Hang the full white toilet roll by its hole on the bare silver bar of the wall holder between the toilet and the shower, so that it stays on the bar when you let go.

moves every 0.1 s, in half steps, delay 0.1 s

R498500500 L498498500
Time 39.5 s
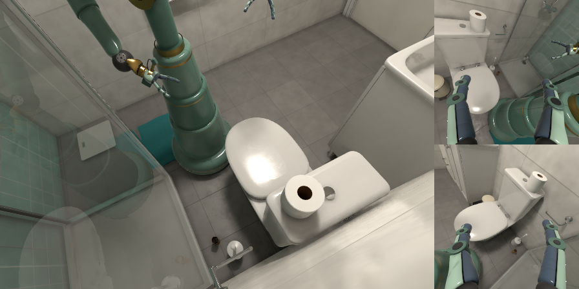C561 R445636378582548470485467407083t500451596i500549597e382573430 L521617438475548416405471512083t500550596i500451597e480582506

R498502500 L498502500
R498510500e500510500 L498510500e498512498
R498520500e500522500 L498520500e498526498
R498530500e498532500 L498530500e498536500
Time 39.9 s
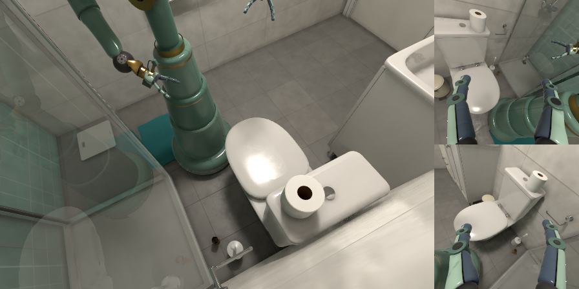C561 R445638378582548470485467407083t500451596i500549597e382576430 L521619437475548416405471512083t500550596i500451597e480585506

R498540500e500540500 L498540500e498542498
R498550500e506546501 L498548500e497546493
R498550500e508546502 L498550500e497544493
R500544500e504542501 L498544500e498542498
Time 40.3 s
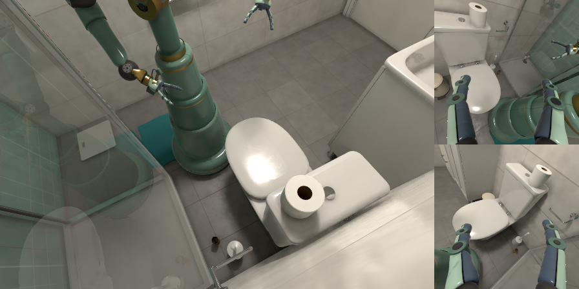C561 R445648378582548470485467407083t500451596i500549597e383585430 L521630437475548416405471512083t500550596i500451597e479594505

R500542500e502542500 L500542500e500542498
R498542500e502542500 L500542500e500542498
R498540500e500540500 L498538500e500542500
R498540500e500540500 L498538500e498542500
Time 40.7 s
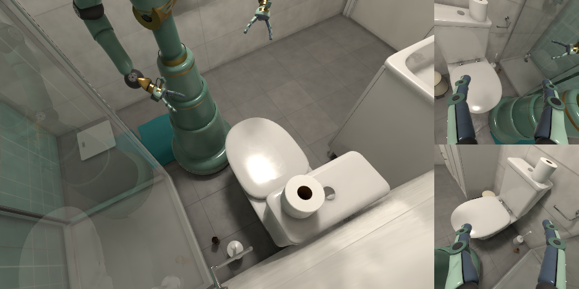C561 R445658378582548470485467407083t500450596i500549597e384594430 L521639437475548416405471512083t500550596i500451597e479604504

R498538500e498538500 L498536500e498542500
R498538500e500538500 L498538500e500542500
R498540500e502540500 L498542500e500542500
R498540500e500540500 L498538500e500542500
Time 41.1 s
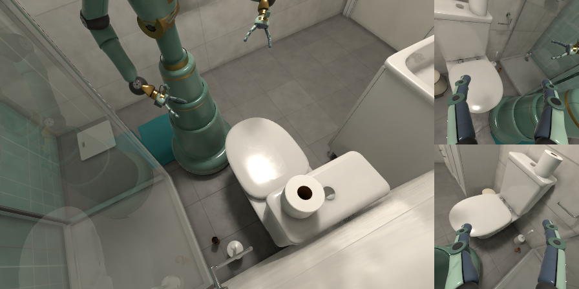C561 R445667378582548470485467407083t500451596i500549597e384603430 L521648437475548416405471512083t500550596i500451597e479613504

R498538500e500538500 L498536500e500542500
R498538500e502538500 L498538500e500542500
R498540500e502540500 L498542500e500542498
R500542502e502540500 L498542500e500542500
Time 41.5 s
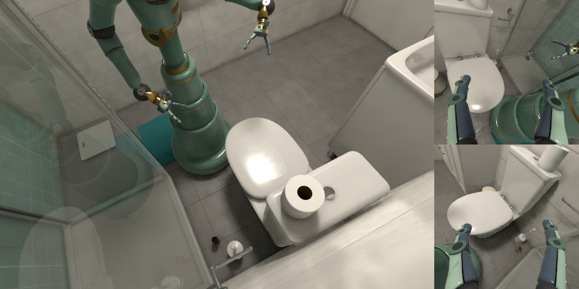C561 R445675378582548470485467407083t500450596i500549597e384612430 L521657437475548416405471512083t500550596i500451597e479622504

R500540502e502540500 L500538500e500542500
R498540500e502540500 L500538500e500542500
R498538500e502540500 L498538500e498542500
R498532500e498536502 L498532500e500542502
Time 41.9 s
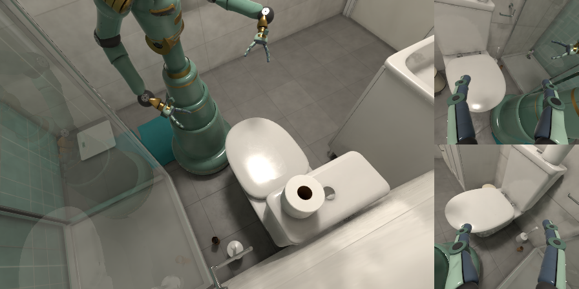C561 R445684378582548470485467407083t500450596i500549597e384621430 L521666437475548416405471512083t500550596i500451597e479631504

R498524500e494530501 L498522500e499538506
R498514500e496518499 L498512502e499522504
R500504500
L498500500
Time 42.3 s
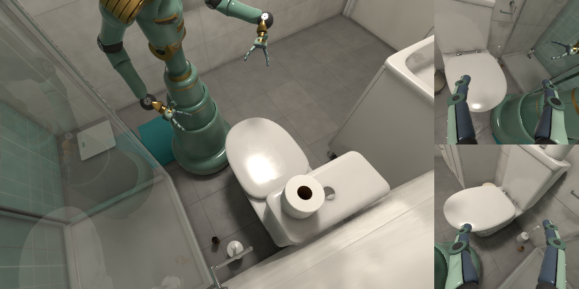C561 R445688378582548470485467407083t500450596i500549597e383625430 L521669438475548416405471512083t500550596i500451597e478636505

hold
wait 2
Rt500496498i500504498
Rt500489494i500512494
Rt500482488i500519488
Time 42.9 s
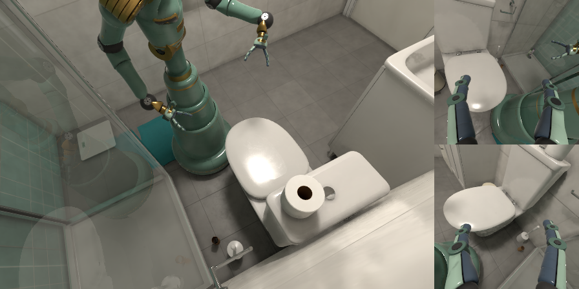C561 R445688379582548470485467407083t500446594i500553595e384625430 L521669437475548416405471512083t500550596i500451597e479636505

Rt500481485i500520485
hold
hold
hold
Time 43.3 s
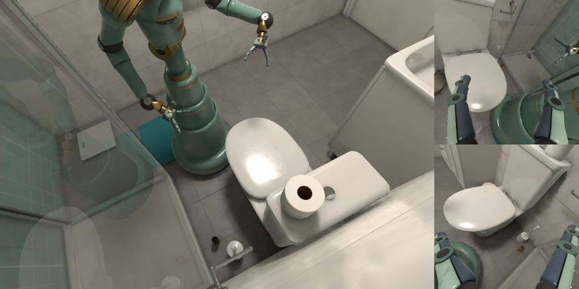C561 R445688379582548470485467407083t500428580i500571582e384625430 L521669437475548416405471512083t500550596i500451597e479636505

Rt500499499
R500500498t500502502i500497503
R515502495496496501500t500512509i500489508
R535504489493492503500
R558506480489488504500t500509507i500492505
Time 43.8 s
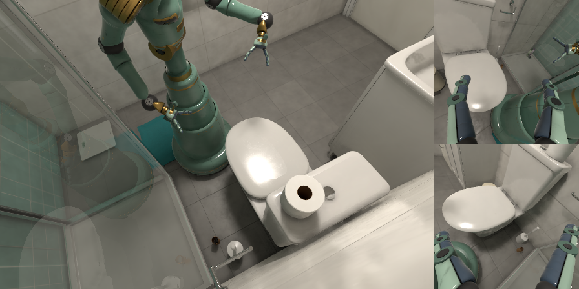C561 R449688377583548471488464407083t500436587i500563588e384626428 L521669437475548416405471512083t500550596i500451597e479636505

R575508473487484503500t500503502i500493504
R587506467487484503500t500496497i500498501
R590502460487488501500t500501501
R588496453490492500500e532530415
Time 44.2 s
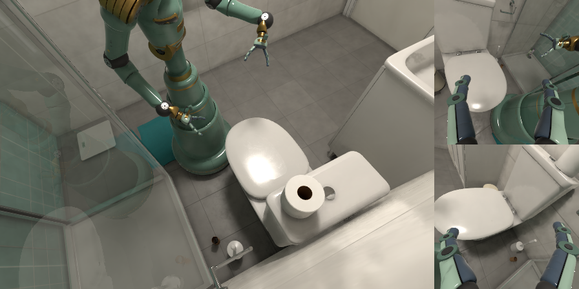C561 R468690371585547475499455411083t500437587i500559591e390634414 L521669437475548416405471512083t500550596i500451597e479636505

R585490448495498497500i500501500
R581484446499502494500
R578480441504508493500
R573476438508512491500
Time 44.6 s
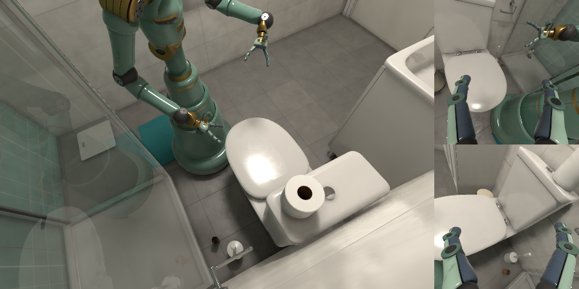C561 R486687358586544473496454412083t500440590i500560590e401640400 L521669437475548416405471512083t500550596i500451597e478636505

R569470435510516490500
R564466432513522488500
R558464430515524485500
R549462433517526485500
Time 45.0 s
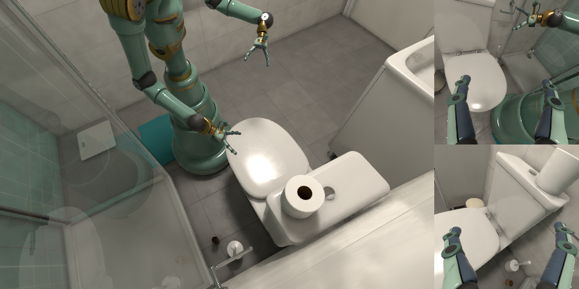C561 R501680344585539464479463409083t500440590i500560591e418644398 L521669437475548416405471512083t500550596i500451597e478636505

R542462435517526485500
R540464439517526485500
R535464442517526485500
R530464445519526486500
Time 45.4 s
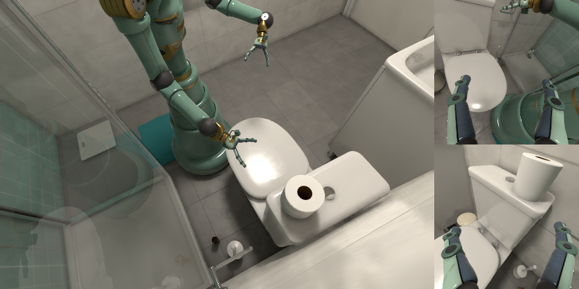C561 R510672330581535453458479412083t500440590i500560591e434643396 L521669437475548416405471512083t500550596i500451597e478636505

R528464447517526485500
R525466450517524487500
R519470457515522489500
R515478468512516492500
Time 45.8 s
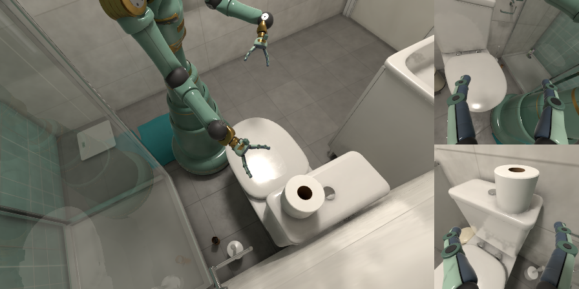C561 R516665319575535443441495419083t500440590i500560591e448639395 L521669437475548416405471512083t500550596i500451597e478636505

R508484479508512493500
R504490489
R501494496
hold
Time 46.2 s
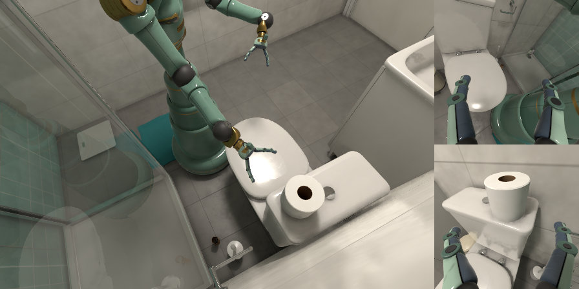C561 R517663315573534441437500422083t500440590i500560591e452638394 L521669437475548416405471512083t500550596i500451597e478636505

hold
hold
hold
R496498501
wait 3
R498496502
L498502502
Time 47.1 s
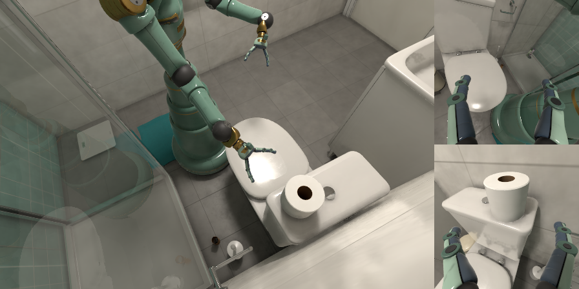C561 R517663315573534441437500422083t500440590i500560591e452638394 L521669437475548416405471512083t500550596i500451597e478636505

Re509502504 L498504502e500506498
L498506500e502512498
L498510500e502514498
Re508512502 L500512502e502514498
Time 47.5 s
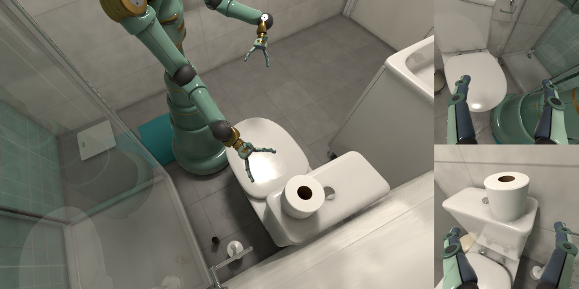C561 R517663316573535441437499422083t500440590i500560591e454639395 L521670437475548416405471512083t500550596i500451597e478638505

R500496500e509514504 L498516502e500518498
Re511518504 L498518500e502522498
Re511520504 L498520500e502524498
Re511522504 L498524502e502526498
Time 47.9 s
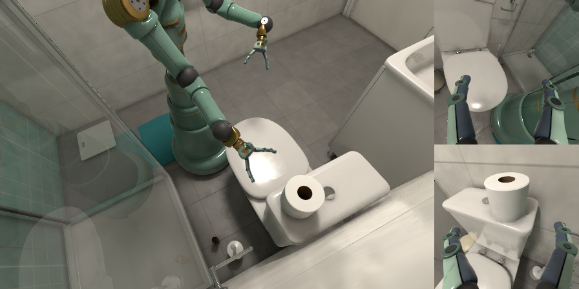C561 R517662315573535441437500422083t500440590i500560591e455643396 L521674437475548416405471512083t500550596i500451597e478643505

Re511524504 L498526502e502528498
Re513526505 L498528500e502530498
Re513528505 L500530500e502534498
Re514530503 L500532500e502536498
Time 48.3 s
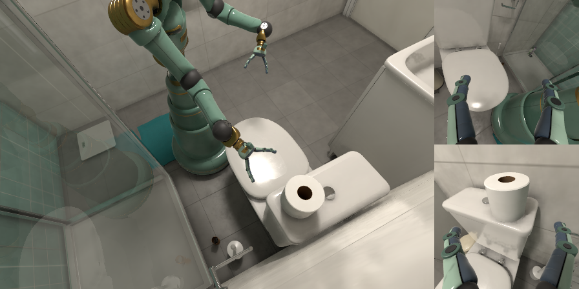C561 R517662315573535441437500422083t500440590i500560591e458649398 L521681437475548416405471512083t500550596i500451597e478650505

Re516532503 L498534502e502538498
Re516532501 L498538502e502540500
Re516534499 L498540502e502540498
R498496500e516534499 L498540500e502542498
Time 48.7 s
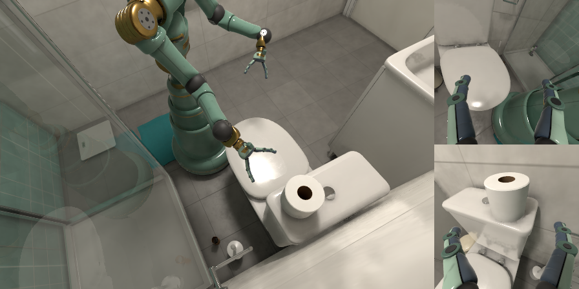C561 R517662315573535441437500422083t500440590i500560591e461657398 L521689438475548416405471512083t500550596i500451597e478658505

Re517534497 L498540500e502542498
Re517534497 L498542500e502542498
Re517534496 L498542500e502542498
Re518534494 L498544500e502542498
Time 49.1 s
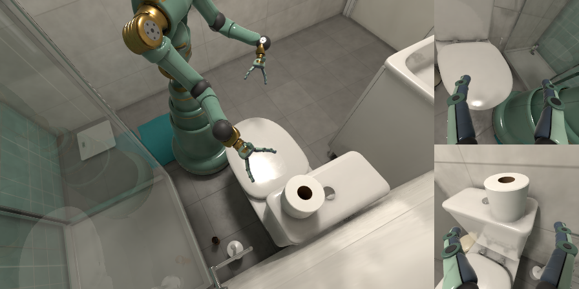C561 R517662315573535441437500422083t500440590i500560591e464664398 L521699437475548416405471512083t500550596i500451597e478668505

Re518532494 L498544502e502542498
Re518532492 L498544502e503542497
Re518532492 L498542500e502542498
Re519532490 L498540500e504542499
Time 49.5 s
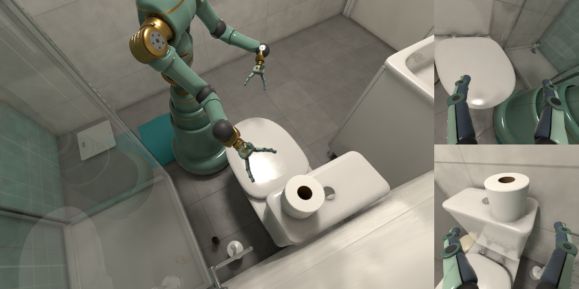C561 R517662315573535441437499422083t500440590i500560591e468672396 L521709437475548416405471512083t500550596i500451597e478677505

Re519532488 L500538502e504542501
Re519532488 L500540502e504542501
Re517530485 L498542500e504542499
Re517528485 L498538500e502542498
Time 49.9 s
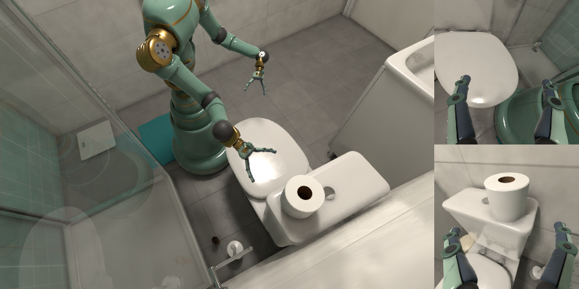C561 R517662315573534441437500422083t500440590i500560591e472679394 L521718438475548416405471512083t500550596i500451597e479686506

Re519528486 L498538500e502542498
Re520528484 L498538500e504542501
Re520528482 L498538502e504542501
Re520528482 L498538502e504542501
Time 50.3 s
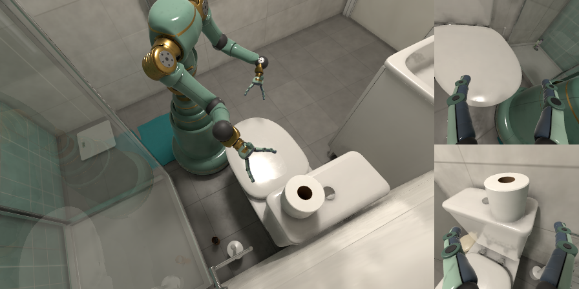C561 R517662315573535441437500422083t500440590i500560591e476685390 L521727437475548416405471512083t500550596i500451597e479695506

Re520526482 L498536500e504542501
Re520526482 L500534500e506542501
Re519524479 L500532500e505542503
Re519522479 L498532500e503540503
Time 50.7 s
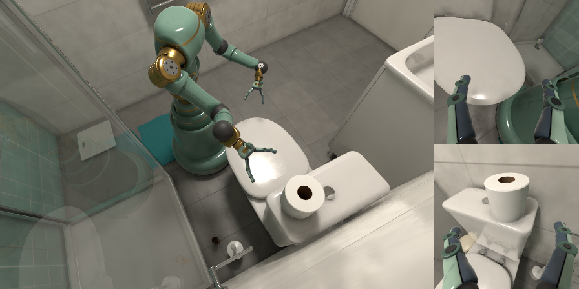C561 R517662315573534441437500422083t500440590i500560591e480691386 L521735437475548416405471512083t500550596i500451597e479704507

R498500502e516518483 L498530502e504534501
Re513516486 L498526502e504528501
Re511512488 L500524500e504526499
R498500500e511512488 L500522500e504524499
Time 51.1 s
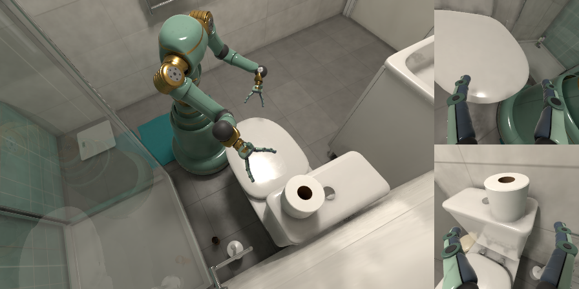C561 R517662316573534441437500422083t500440590i500560591e483694383 L521741437475548416405471512083t500550596i500451597e479711508

Re508510490 L498518500e502520498
Re508508491 L498516502e502518498
L498514502e502514498
L498510500e504512499
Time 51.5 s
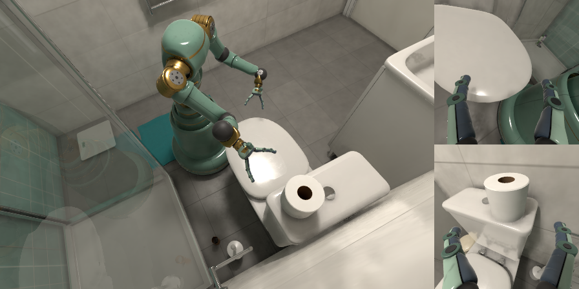C561 R517662315573535441437500422083t500440590i500560591e485696381 L521746438475548416405471512083t500550596i500451597e480715508

L498506500e504508499
L500504500e504506499
hold
hold
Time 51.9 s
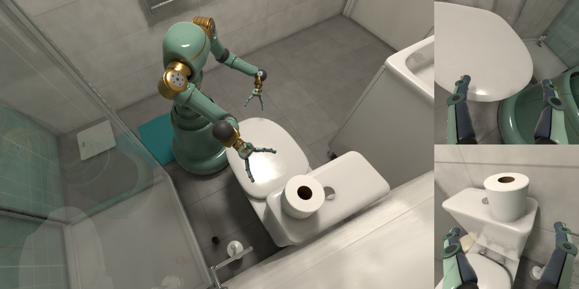C561 R517662315573534441437500422083t500440590i500560591e486697380 L521747437475548416405471512083t500550596i500451597e480716508

hold
E562500
hold
hold
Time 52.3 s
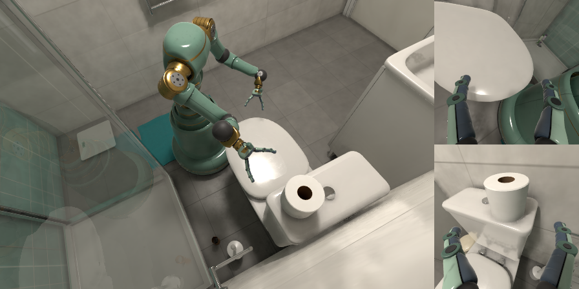C561 R517662315573534441437500422083t500440590i500560591e486697380 L521747437475548416405471512083t500550596i500451597e480716508

hold
hold
hold
E501493
E500471
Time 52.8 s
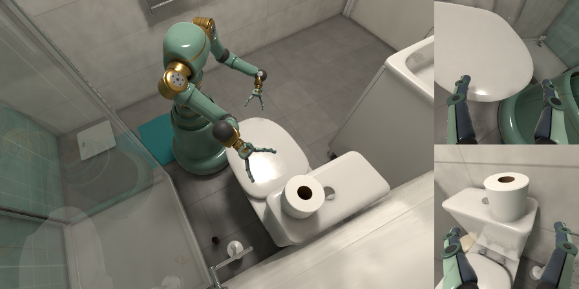C561 R517662315573534441437500422083t500440590i500560591e486697380 L521747437475548416405471512083t500550596i500451597e480716508

E500443
E500421
E500420
E500440
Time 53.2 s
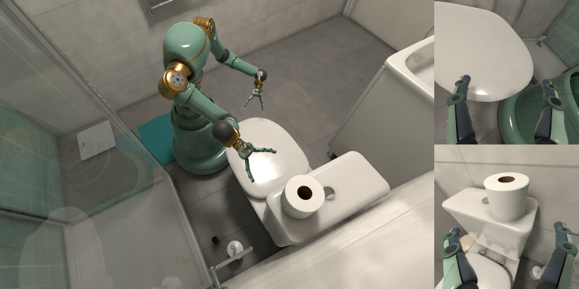C561 R517662315573534441437500422083t500440590i500560591e486697380 L521747437475548416405471512083t500550596i500451597e480716508

hold
hold
hold
hold
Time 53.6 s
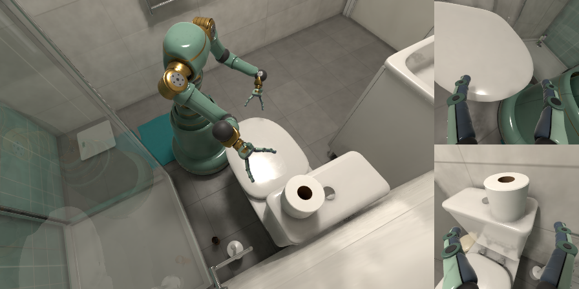C561 R517662315573534441437500422083t500440590i500560591e486697380 L521747437475548416405471512083t500550596i500451597e480716508

hold
hold
R512510488498500495500
R529522476493500490500
R544534461489500486500
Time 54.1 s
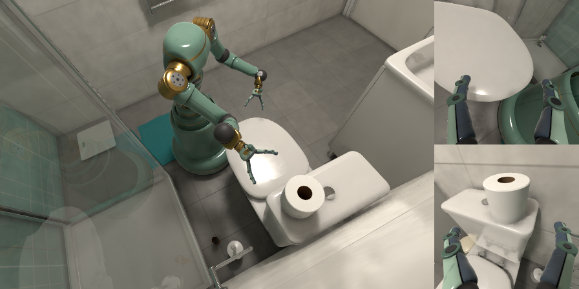C561 R520665313574531440437500422083t500440590i500560591e485698381 L521747437475548416405471512083t500550596i500451597e480716508

R554540450486502483500
R556538449488502483500
R552530453491500487500
R543516463
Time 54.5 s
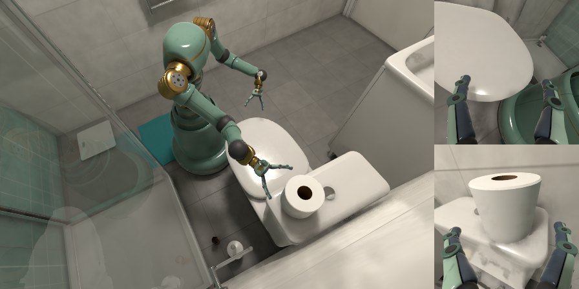C561 R533673302576517438437501423083t500440590i500560591e484699380 L521747437475548416405471512083t500550596i500451597e480716508

R533506471
R528500477
R522498481
R511498490
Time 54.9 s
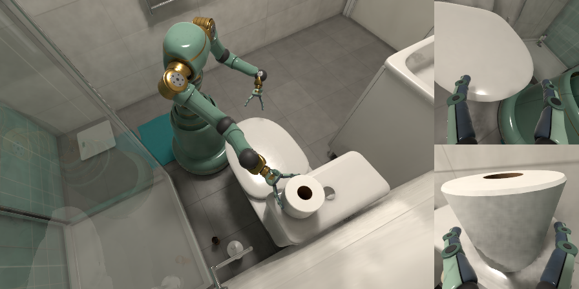C561 R539674296576516438437501423083t500440590i500560591e485695375 L521747437475548416405471512083t500550596i500451597e480716508

R503498497t500506504i500493504
R501498498t500512506i500487506
R501498498t500512506i500487506
R501498498t500503502i500494503
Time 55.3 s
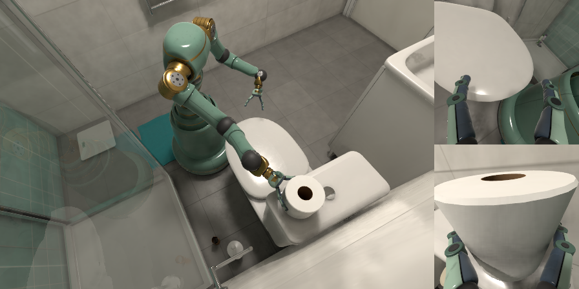C561 R540674296576516438437501423083t500445593i500556592e485694375 L521747437475548416405471512083t500550596i500451597e480716508

Rt500510504i500481507
R501498498t500519506i500467508
Rt500522506i500464507
R501498498t500524506i500463506
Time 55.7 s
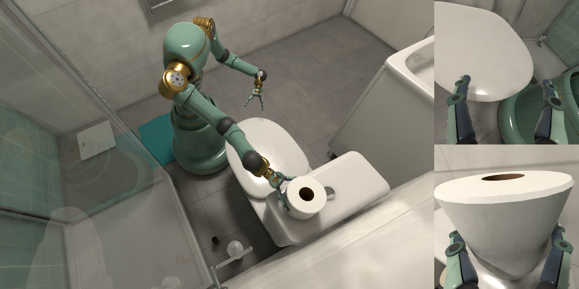C561 R541674295576516438437501423083t500446594i500553594e485694374 L521747437475548416405471512083t500550596i500451597e480716508

R501498498t500524506
hold
hold
hold
hold
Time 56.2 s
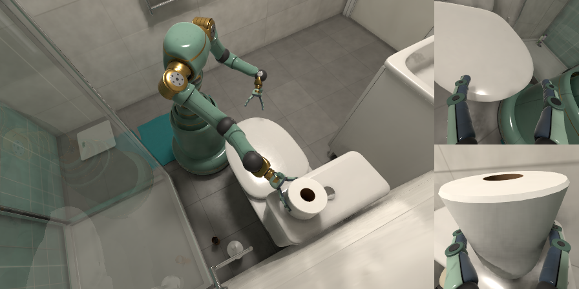C561 R541674295576516438437501423083t500450595i500550596e485694374 L521747437475548416405471512083t500550596i500451597e480716508

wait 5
R497480503504504495500
R494464504510506492500
R483460503517510488500
R471466502523512484500
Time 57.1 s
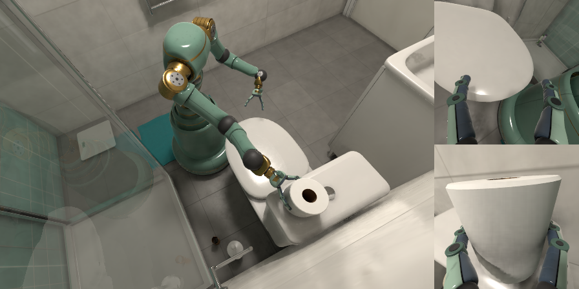C561 R540669295575517436434507425083t500450596i500549596e488690375 L521747437475548416405471512083t500550596i500451597e480716508

R460476501525514483500
R454486499525516483500
R452490498526516481500
R451492497526516481500
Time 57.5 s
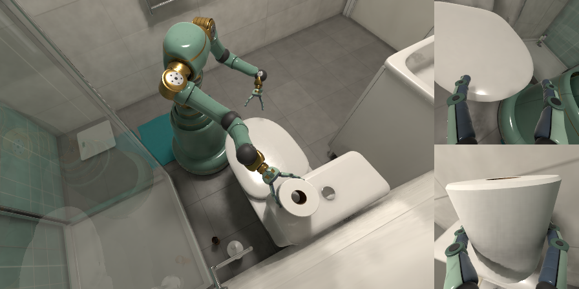C561 R532665295570520431429530436083t500450596i500549596e491688378 L521747437475548416405471512083t500550596i500451597e480716508

R450492499526516481500
R450494499526516481500
R451492497526516481500
R451492497526516481500
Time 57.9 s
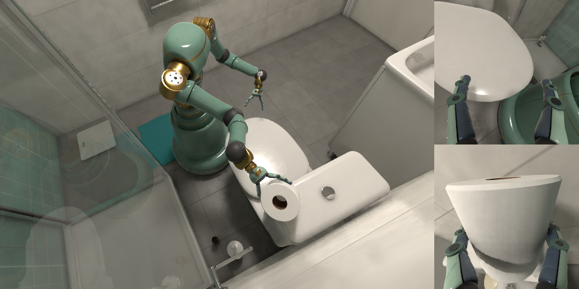C561 R521664294565525428428551453083t500450596i500549596e494684380 L521747437475548416405471512083t500550596i500451597e480716508

R452494498526516481500
R453496496526516481500
R455498497526516481500
R460504497526516481500
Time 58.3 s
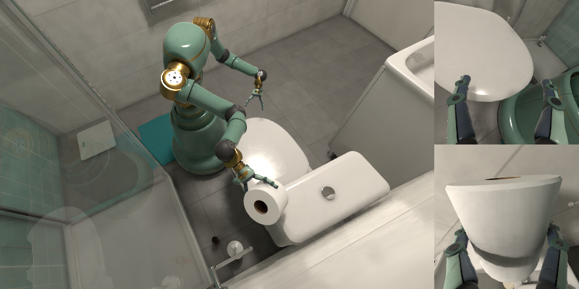C561 R511663293560531426432569474083t500450596i500549596e496680379 L521747437475548416405471512083t500550596i500451597e480716508

R464510497526516481500
R469514497526514481500
R473522497526514481500
R478528495526516481500
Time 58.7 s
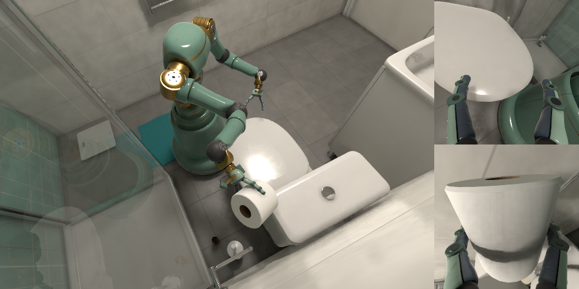C561 R504666292556537426441581496083t500450596i500549596e497676378 L521747437475548416405471512083t500550596i500451597e480716508

R485536495526516481500
R491544496526516481500
R494552493526516481500
R497558492526516481500
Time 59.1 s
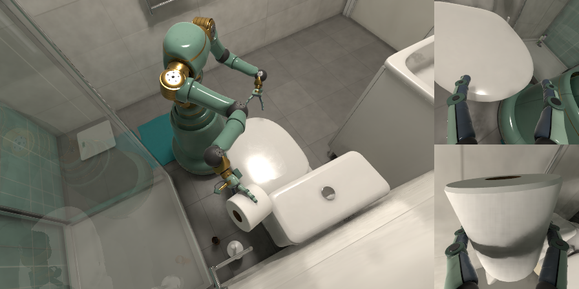C561 R501676291553545428454587520083t500450596i500549596e497675379 L521747437475548416405471512083t500550596i500451597e480716508

R501568492526516481500
R507578490525514483500
R509580489522512486500
R512576488517510488500
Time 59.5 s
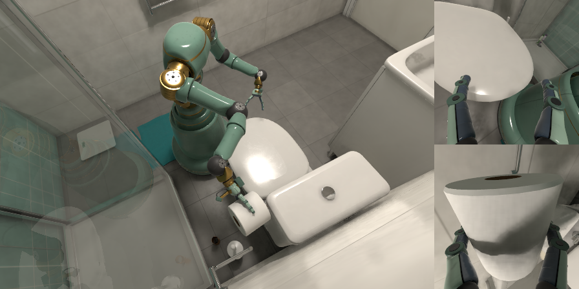C561 R502692288551552431469586541083t500450596i500549596e496677378 L521747437475548416405471512083t500550596i500451597e480716508

R510560492510508492500
R505540494507504494500
R502520496503502497500
R500506500
